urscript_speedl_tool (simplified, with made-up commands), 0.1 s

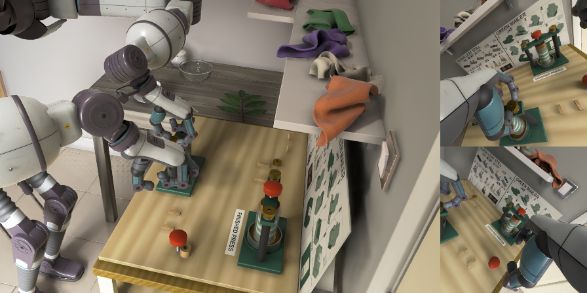R -89 610 672, 2 100 1, 99 -2 13, 29, tips 24 24 134, 25 92 135, 8 54 93. L -91 652 921, 2 100 1, -100 2 -5, 4, tips 11 -40 133, 39 -74 135, 9 -55 87. Base. Camera 841, 3 58 81, 100 -6 0

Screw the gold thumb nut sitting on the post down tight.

right: speedl(in_tool([0.000, 0.000, 0.000, 0.00, 0.00, 0.00]), a=5)
right: rq_move(194)
right: set_thumb([0.000, 0.000, 0.000])
right: set_index([0.000, 0.000, 0.000])
right: set_middle([0.000, 0.000, 0.000])
left: speedl(in_tool([0.000, 0.000, 0.000, 0.00, 0.00, 0.00]), a=5)
left: rq_move(242)
left: set_thumb([-0.016, 0.018, 0.000])
left: set_index([0.012, -0.015, -0.001])
left: set_middle([0.000, 0.000, 0.000])
set_base([0.000, 0.000, 0.00])
